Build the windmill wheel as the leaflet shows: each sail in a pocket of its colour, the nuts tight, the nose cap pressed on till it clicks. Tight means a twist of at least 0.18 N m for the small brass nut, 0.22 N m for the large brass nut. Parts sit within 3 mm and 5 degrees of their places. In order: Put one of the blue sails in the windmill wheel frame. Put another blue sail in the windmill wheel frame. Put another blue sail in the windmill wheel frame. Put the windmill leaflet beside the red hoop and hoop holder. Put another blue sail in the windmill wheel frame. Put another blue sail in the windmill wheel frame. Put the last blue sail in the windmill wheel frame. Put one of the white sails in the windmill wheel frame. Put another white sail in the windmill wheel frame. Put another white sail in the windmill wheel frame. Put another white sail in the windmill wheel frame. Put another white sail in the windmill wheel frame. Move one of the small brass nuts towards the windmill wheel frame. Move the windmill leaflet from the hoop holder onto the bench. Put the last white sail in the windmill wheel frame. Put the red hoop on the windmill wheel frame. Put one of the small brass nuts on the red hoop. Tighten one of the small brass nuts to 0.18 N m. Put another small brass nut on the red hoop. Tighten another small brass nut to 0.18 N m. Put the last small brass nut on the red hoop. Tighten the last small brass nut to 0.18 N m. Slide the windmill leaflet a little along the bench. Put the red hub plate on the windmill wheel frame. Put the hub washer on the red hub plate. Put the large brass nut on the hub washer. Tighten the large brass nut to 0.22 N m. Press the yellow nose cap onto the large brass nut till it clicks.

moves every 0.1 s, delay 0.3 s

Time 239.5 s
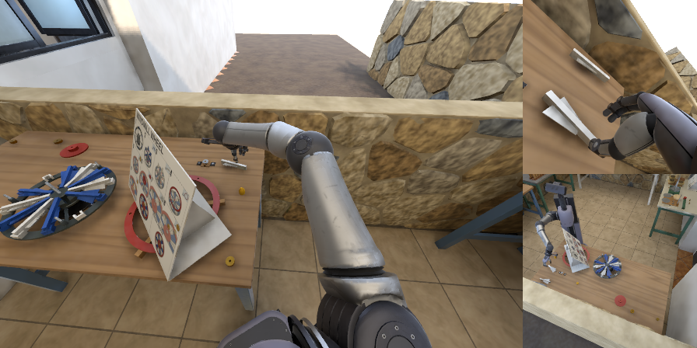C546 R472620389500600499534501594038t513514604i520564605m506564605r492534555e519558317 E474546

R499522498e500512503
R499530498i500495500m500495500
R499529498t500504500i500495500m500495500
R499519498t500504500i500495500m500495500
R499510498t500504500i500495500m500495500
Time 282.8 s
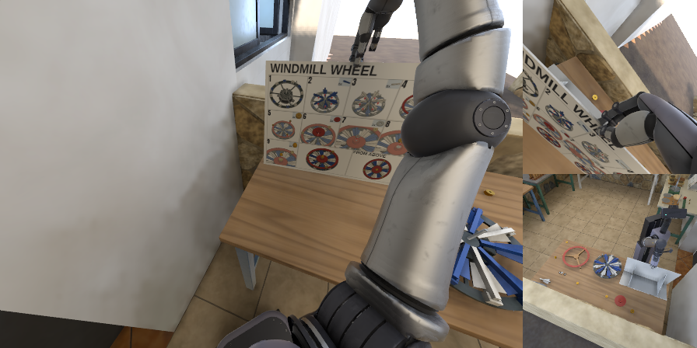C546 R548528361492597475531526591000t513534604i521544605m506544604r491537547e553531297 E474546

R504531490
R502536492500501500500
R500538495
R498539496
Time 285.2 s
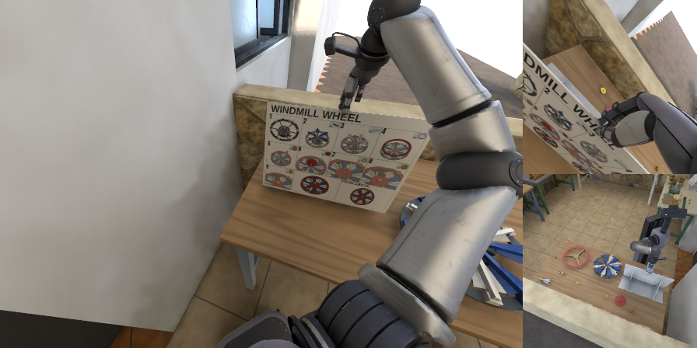C546 R550557359492597475532526591000t513534604i521543605m506544604r491537547e577550294 E474546

R507519520
R509520524500500500500
R510522526t505533480i495486492m498486492
R509522524
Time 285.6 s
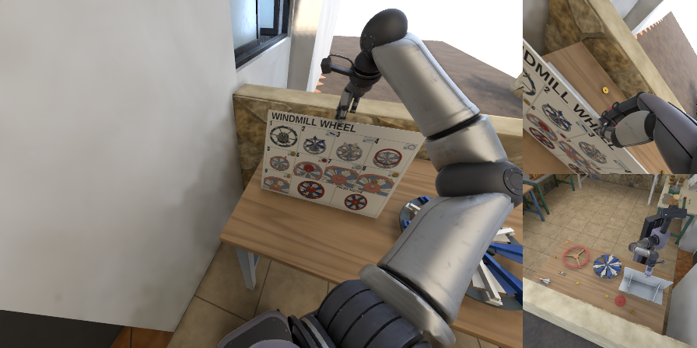C546 R551564361491597476532525591000t513534604i521543605m505544604r491537547e579554294 E474546

R507521520
R506520515
R503517509
hold
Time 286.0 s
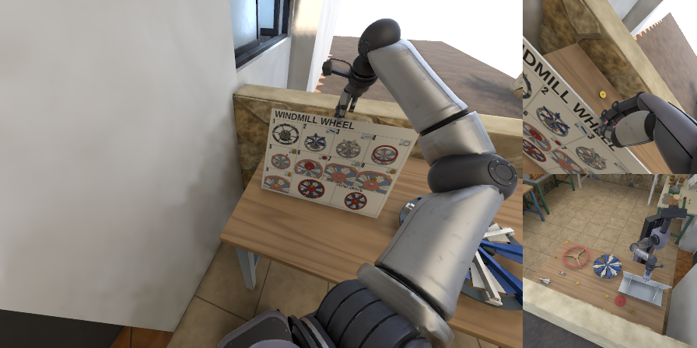C546 R554567370491597477532525591000t513535604i522544604m506545604r491537547e576553296 E474546

hold
hold
hold
R500504500t502517493i496492497m498492496
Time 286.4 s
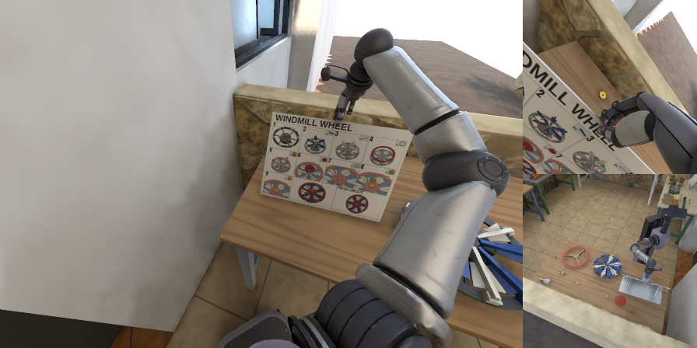C546 R555571373491597476532525591000t513536603i522545605m506545605r491537547e575553298 E474546

R500504500499501500500t500501500i500500501m500499500
Rt500499500i501501500m500501500
Rt500498500i501503500m501503500
R500502500500500500500t500498499i501504499m501504499
Rt500493500i500508500m500508500r500499502
Rt500483500i500515500m500514500r500499504
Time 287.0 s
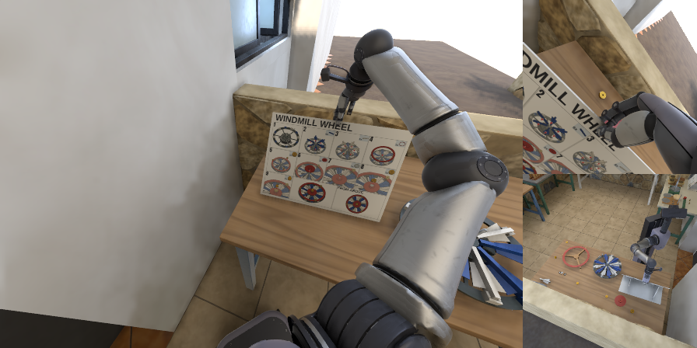C546 R555571373491597476533526591001t512533604i522546605m506547605r491537547e575553298 E474546

R499498500t501481500r500499504
R499492500t500489500i498508500m499508500r501499505
R499484501t500498500
R500474502i498501500r500499504e488489506
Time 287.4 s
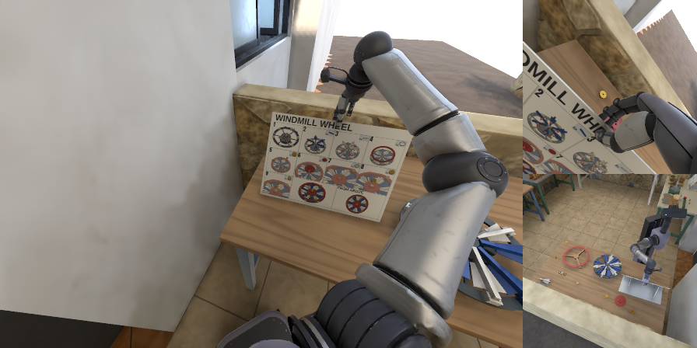C546 R555572373491597476533526591016t512525604i523554605m506555605r491536549e575554297 E474546

R501468503
R503470502
R506475502501499499500
R517484504503499499500
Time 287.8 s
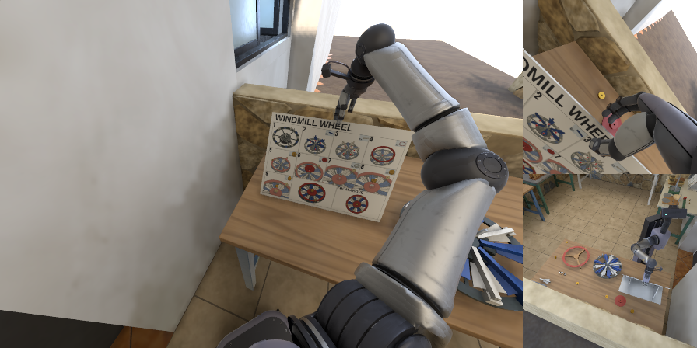C546 R555568374491597476533526591034t513515604i521562605m506563605r492534554e573551298 E474546

R528491507505498498500
R540497511506498498500
R546499513507497497500
R547499513507497497500
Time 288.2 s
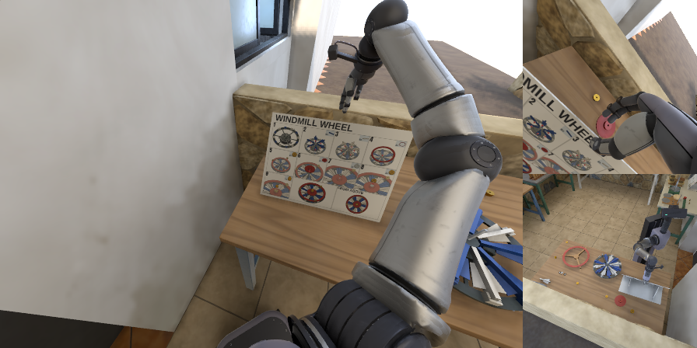C546 R559559375492597477532524592034t513516604i520562605m505563605r491534555e570547299 E474546

R543499511507497497500
R529499507
R515500503
hold
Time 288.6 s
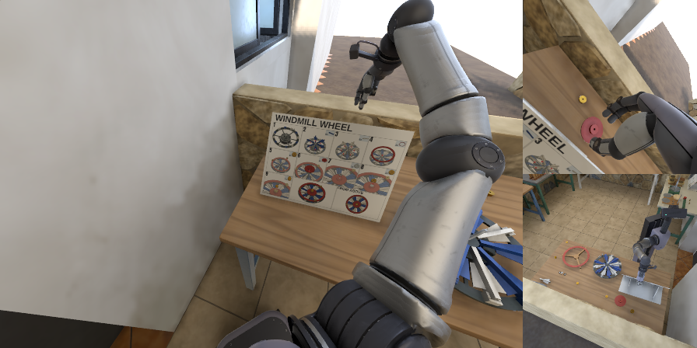C546 R573559380495599484530517594034t513516604i520562605m505563605r491534555e570548299 E474546

hold
R499499499
hold
B499499500
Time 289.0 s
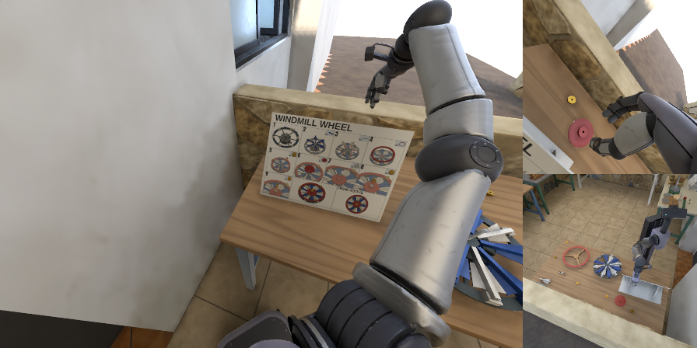C546 R579559381496599487529513595034t513516604i520562605m505563605r491534555e570548299 E474546

B497496500
B493491500
B490486500
B486481500
R500499498501500500500 B483477500
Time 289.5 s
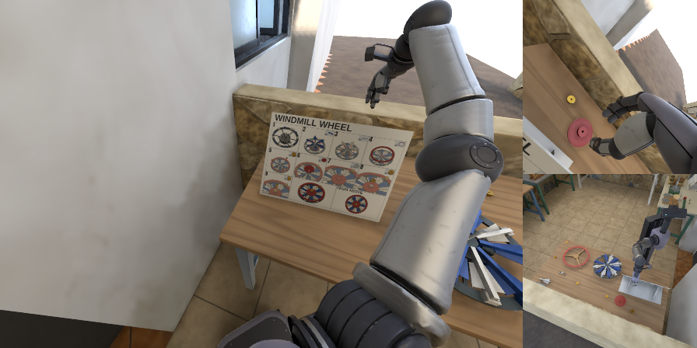C546 R579559381496599487529513595034t513516604i520562605m505563605r491534555e570548299 E474546

B479473500
B476468500
B472464500
R501499499 B469460501
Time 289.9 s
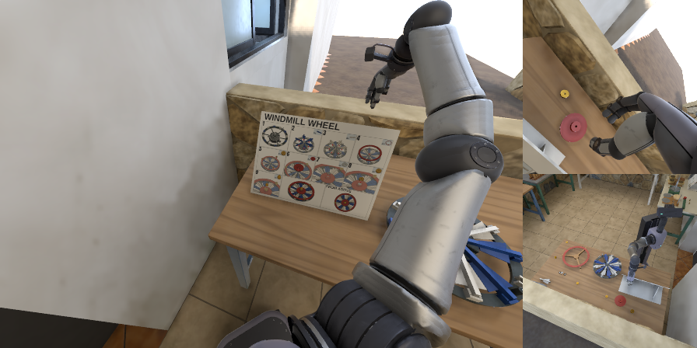C546 R579559381496599488529513595034t513516604i520562605m505563605r491534555e571548299 E474546

B467457501
B465453500
B462450500
B460447500
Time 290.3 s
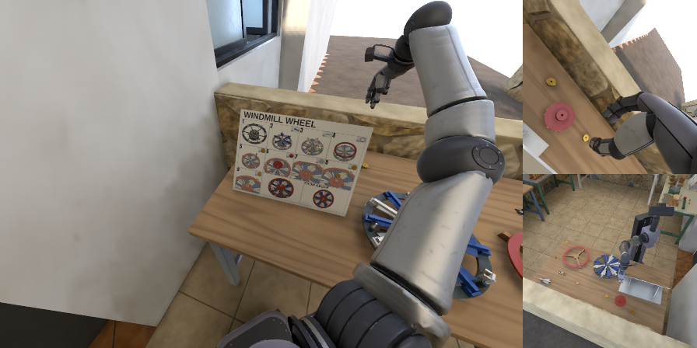C546 R579559381496599488529513595034t513516604i520562605m505563605r491534555e568548299 E474546

B458445500
B457443500
B455441500
B454440500
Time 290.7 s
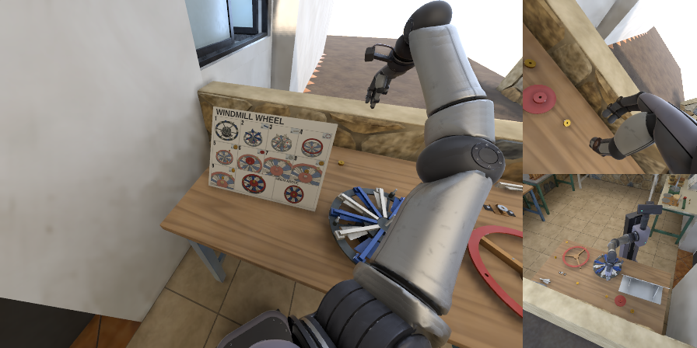C546 R579559381496599488529513595034t513516604i520562605m505563605r491534555e567548299 E474546

B453439501
B453438501
B453438500
B453438500
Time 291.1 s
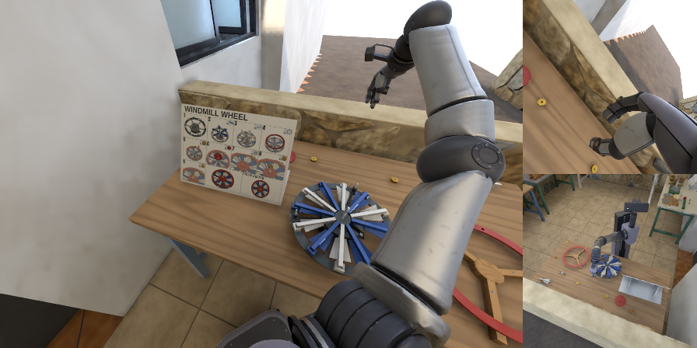C546 R579559381496599488529513595034t513516604i520562605m505563605r491534555e570548299 E474546

B453439500
B454439500
B455441500
B456442501
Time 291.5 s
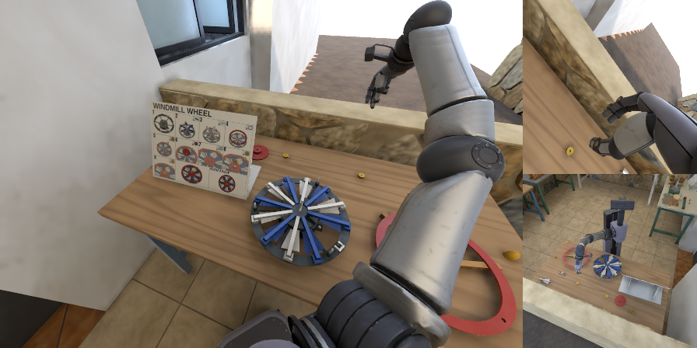C546 R579559381496599488529513595034t513516604i520562605m505563605r491534555e566548299 E474546

B457444501
B459446500
B462449500
B464453500
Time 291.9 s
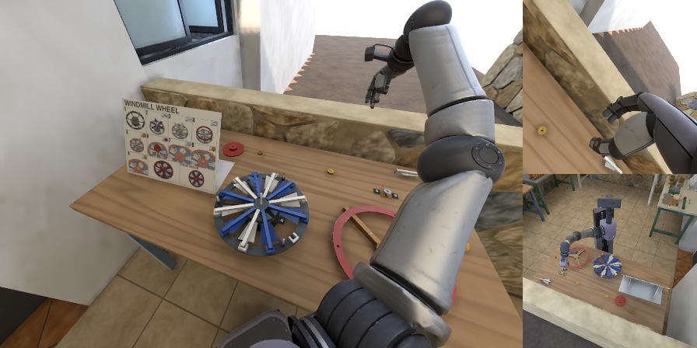C546 R579559381496599488529513595034t513516604i520562605m505563605r491534555e567548299 E474546

B466456500
B469459500
B472462500
B475467500
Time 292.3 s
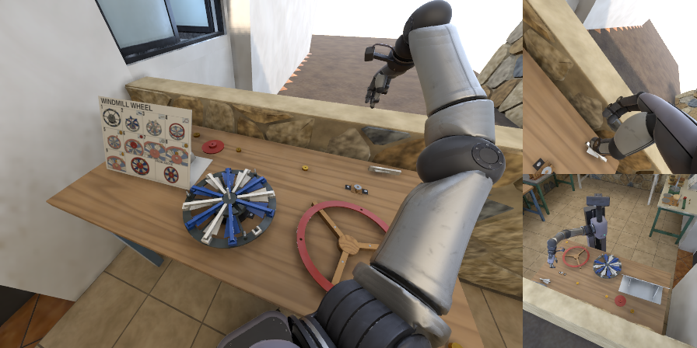C546 R579559381496599488529513595034t513516604i520562605m505563605r491534555e570548299 E474546

B478471500
B481476501
B485480501
B488485500
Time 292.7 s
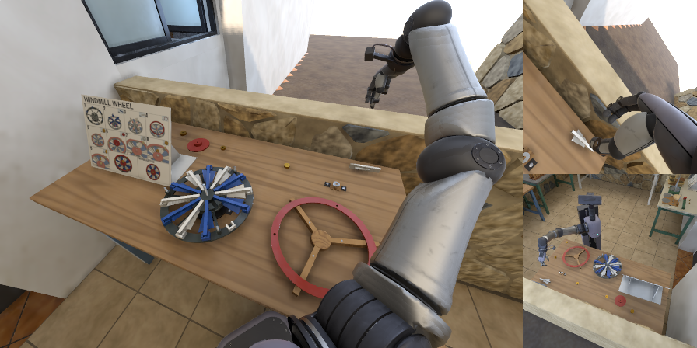C546 R579559381496599488529513595034t513516604i520562605m505563605r491534555e570548299 E474546

B492489500
B496494500
hold
hold
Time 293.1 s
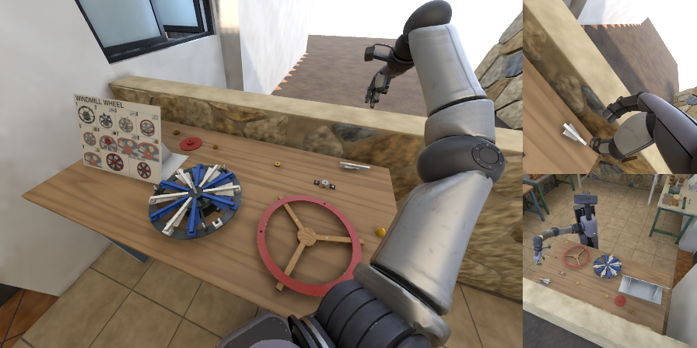C546 R579559381496599488529513595034t513516604i520562605m505563605r491534555e570548299 E474546

hold
hold
hold
R515503502502499499500t500498500i500502500m500502500
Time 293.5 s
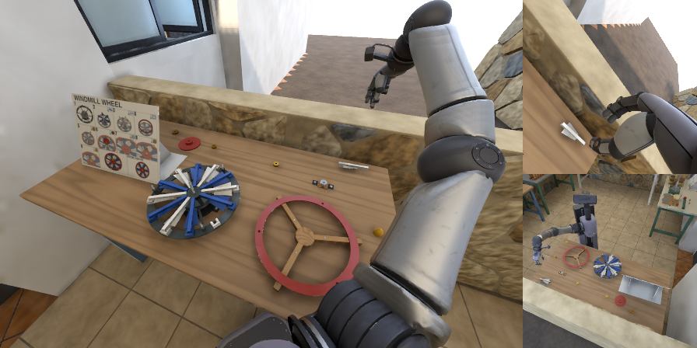C546 R579559381496599488529513595034t513516604i520562605m505563605r491534555e571548299 E474546

R531508506505499498500
R544521508506498498500
R546535509507498498500
R540549508506499498500
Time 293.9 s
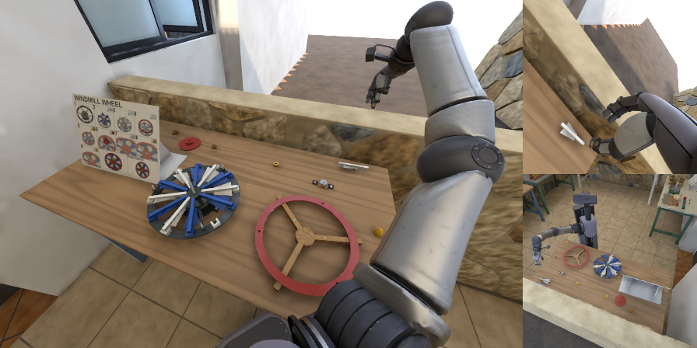C546 R583560382497599490528511595036t513515604i520564605m506564605r491534555e571549299 E474546

R532558506505499498500
R523563504504499499500
R517566502
R511568502502499500500
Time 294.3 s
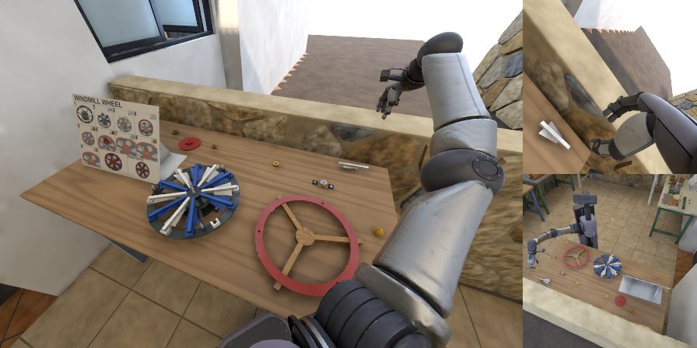C546 R596571385499600496527504596037t513514604i520564605m506565605r491534555e575554298 E474546

R508569501
R505567500502500500500
R503564499
R501557499
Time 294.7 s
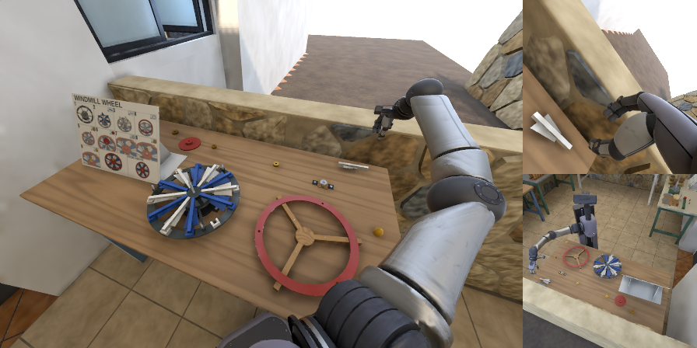C546 R602593387500600499526501597037t513514604i520564605m506565605r491534555e583565294 E474546

R500547499
R500531499
hold
hold
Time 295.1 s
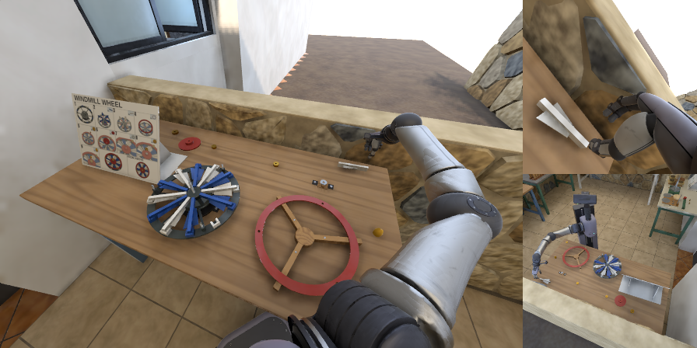C546 R603616387500600500526500597037t513514604i520564605m506565605r491534555e586574290 E474546

hold
hold
R498510499t500505500i500496500m500495500
R497522499
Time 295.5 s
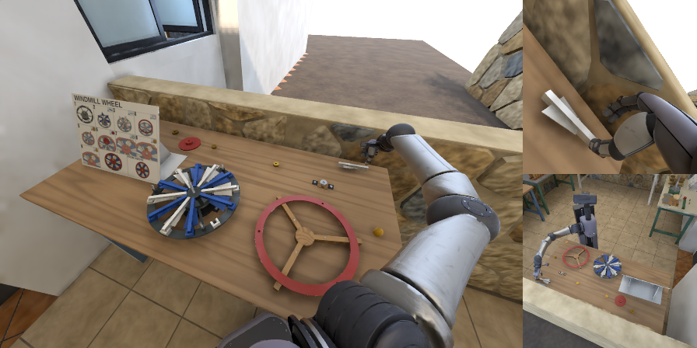C546 R603620387500600500526500597037t513514604i520564605m506565605r491534555e586575290 E474546

R497529499t500505500i500496500m500495500
R498527499t500504500i500496500m500495500
R499518499t500504500i500496500m500495500
R499509499i500496500m500495500
Rt500504500i500496500m500495500
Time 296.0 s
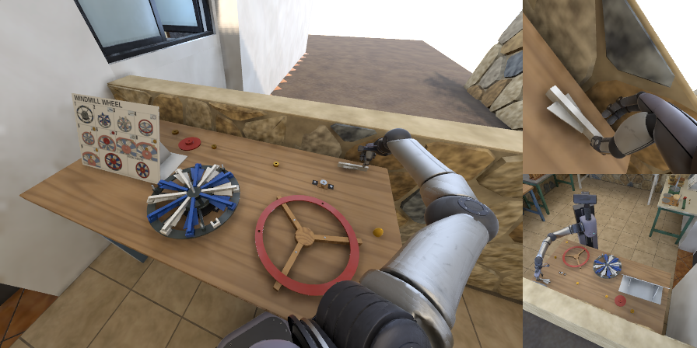C546 R603627387500600500526500597028t513519604i520560605m505559605r491534555e586576291 E474546

Rt500504500i500496500m500495500
Rt500504500i500496500m500495500
Rt500504500i500496500m500495500
Rt500504500i500496500m500495500
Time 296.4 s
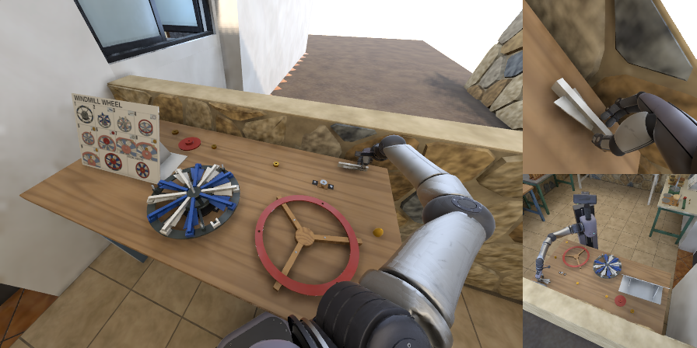C546 R603631387500600500526500597019t513523604i520556605m505554605r491534555e586576291 E474546

Rt500504500i500496500m500495500
Rt500501500i500496500m500499500
Rt500499500i500496500
Ri500495500
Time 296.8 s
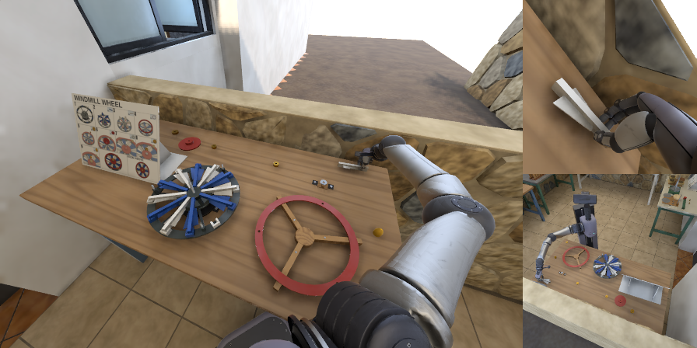C546 R603631387500600500526500597009t513527605i520550605m506548606r491534555e586576291 E474546

Rt500504499i499499500m500497499
R499498499t500511497i499498499m499495498r500500499
R499496499t501516495i498496498m499493497r500500497
R499488499500499499500t501516495i499494498m499493497
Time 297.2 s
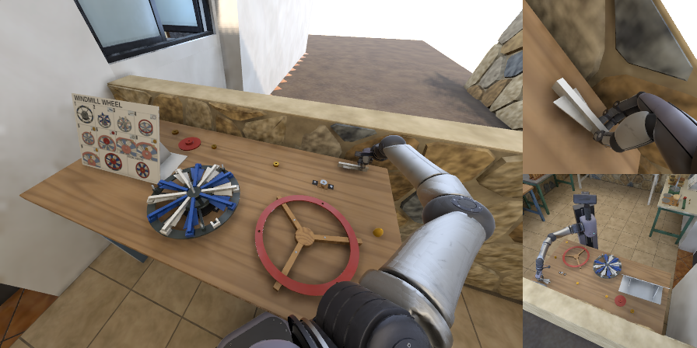C546 R603631387500600500526500597008t513526605i521547606m506548606r491534555e586576291 E474546

R498475499i499493497m500492496
R492461497500497500500r500500498
R484450494500493500500r500500498
R472448490500488500500t501514495r500500498
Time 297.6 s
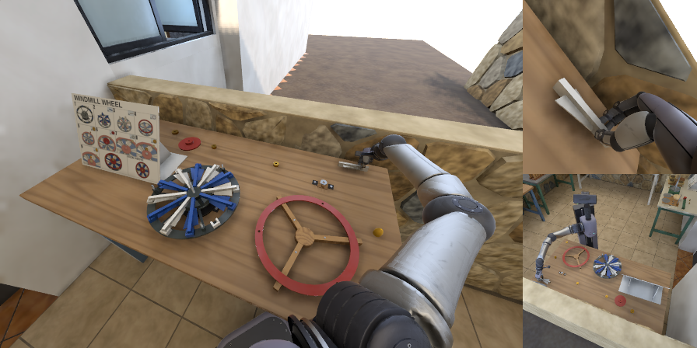C546 R603630387500600500526500597005t513529604i520548606m505547605r491534553e586576291 E474546

R461453485500482500500r500500498
R452463482500478500500
R448474481500476500500i498494498r500501498
R446483481499475500500
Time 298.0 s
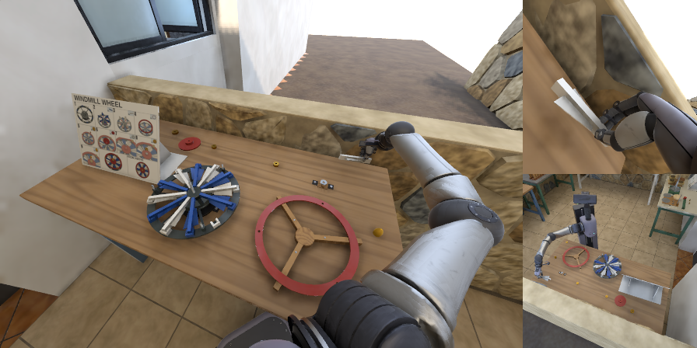C546 R599616386500600500519500598005t513529604i520547605m506547605r491534551e588576288 E474546

R445490480499475500500
R445494480499475500500r500501498
R445497480500475500500
R445499481500475501500
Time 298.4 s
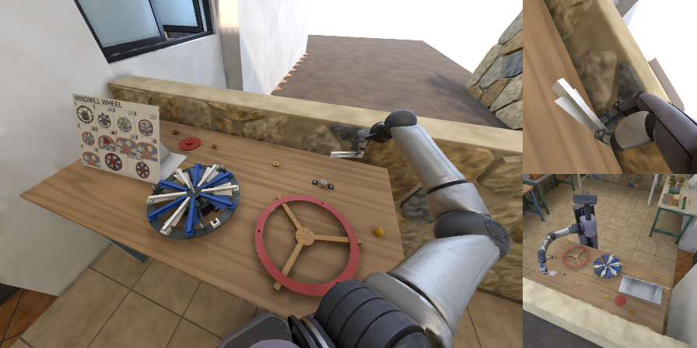C546 R583606380500600500494500600005t513529604i520547605m506547605r491535549e590580284 E474546

R445500481500474501500
R446500481499475501500
R446500481499475500500
R445500480499475500500
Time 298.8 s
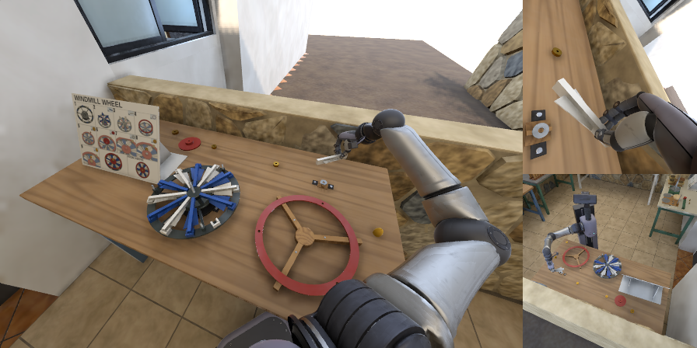C546 R563604373501600500463500593005t513529604i519547605m506547605r491536547e591582283 E474546

R445500480500475500500
R445499480500475501500
R446499481500475501500
R446499481500475501500
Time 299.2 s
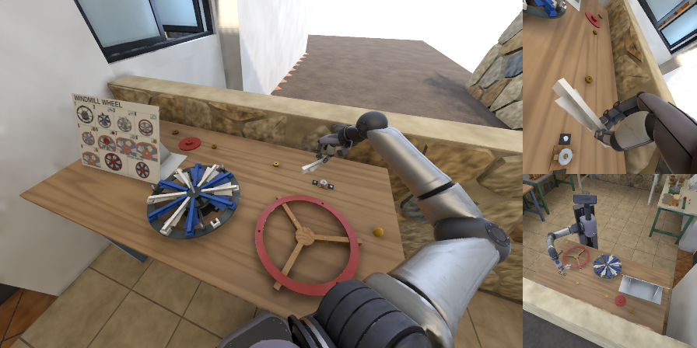C546 R548605367501600500441501581005t513529604i519547605m506547605r491536547e590580284 E474546

R446500481500475500500
R446500481500475500500
R446499481500475500500e484479519
R446499480499475501500e481481521
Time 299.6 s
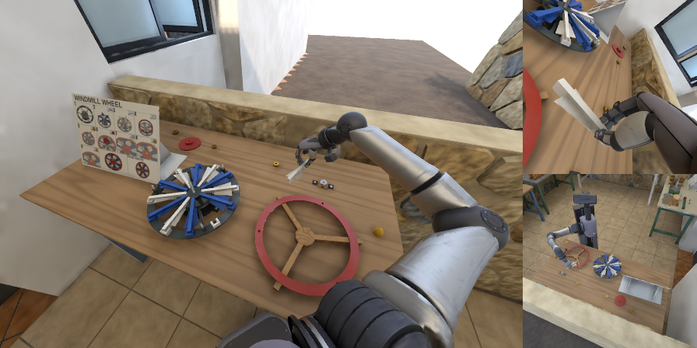C546 R530605361500600500420500561005t513529604i519547605m506547605r491536547e588575288 E474546

R446499480499475501500
R446499480500475501500
R446499481500475500500
R446500481500475500500
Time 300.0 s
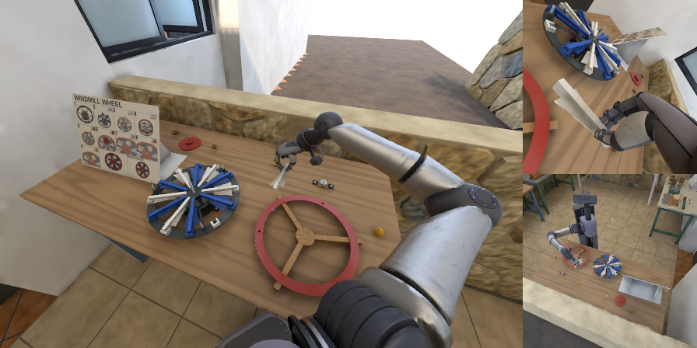C546 R510605354501600500405501532005t513529604i519547605m506547605r491536547e581566296 E474546

R446500481500476500500
R446499480500476501500
R446499480500476501500
R446499480500475501500e457493523
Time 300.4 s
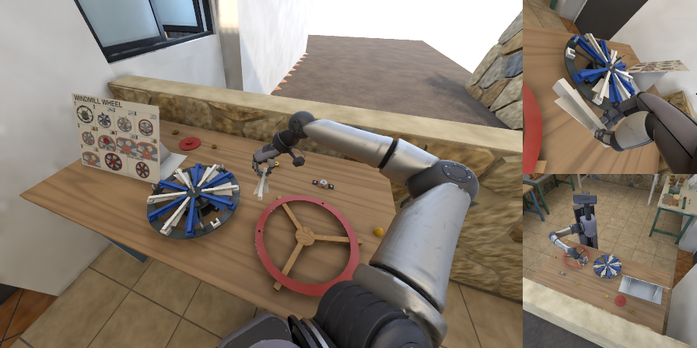C546 R493605348501600500400501504005t513529604i519547605m506547605r491536547e571560304 E474546

R446500480500475500500e453495522
R446500480500475500500e450499521
R446499480500475500500
R447500480500476500500
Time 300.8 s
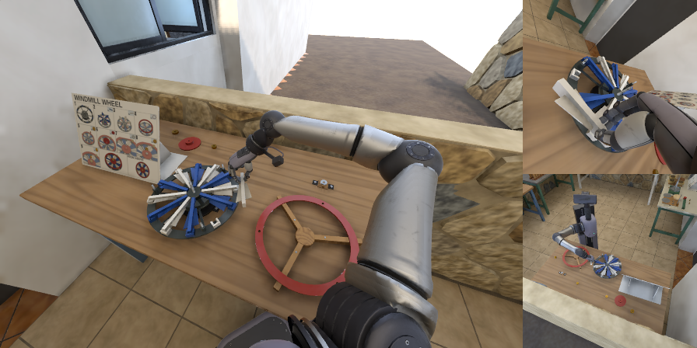C546 R477605342500600500402500480005t513529604i519547605m506547605r491536547e561557309 E474546

R448502481500476500500
R454509483500479501500
R464518487500484501500
R477521491500490501500
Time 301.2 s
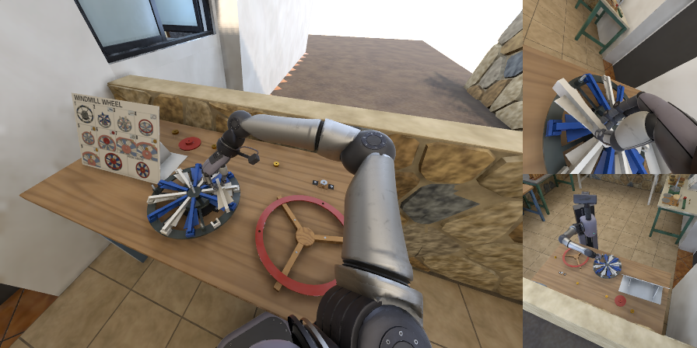C546 R458605335501600500413501450005t513529604i519547605m506547605r491536547e539556316 E474546

hold
R496506497
hold
hold
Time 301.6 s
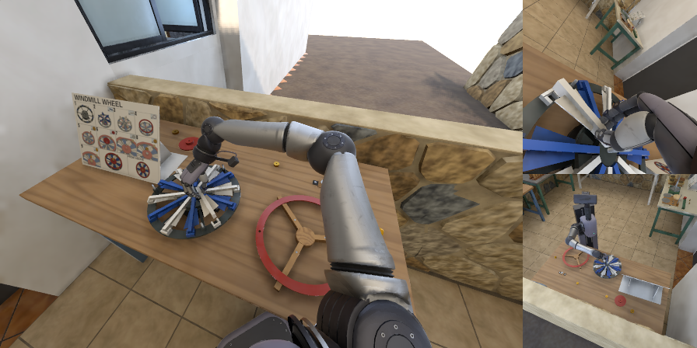C546 R447610331500600500424500435005t513529604i519547605m506547605r491536547e529559318 E474546

hold
hold
hold
hold
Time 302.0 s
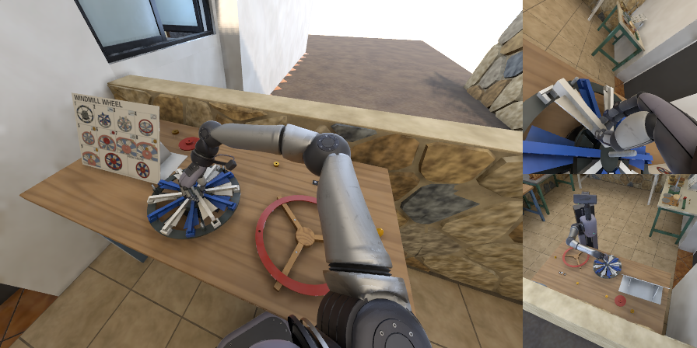C546 R446611331500600500424500435005t513529604i519547605m506547605r491536547e528560318 E474546

R500500499
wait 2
R500504499498498500500
R500508499497497500500
R499512499496497500500t501513496m498491496
R499514499497497500500
R499513499
R500512498m500493496
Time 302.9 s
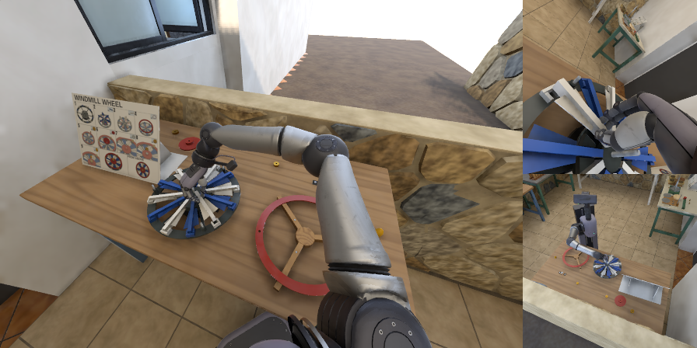C546 R446614331500600497426498433005t513529604i519547605m506546605r491536547e528561319 E474546

R500508498
hold
hold
hold
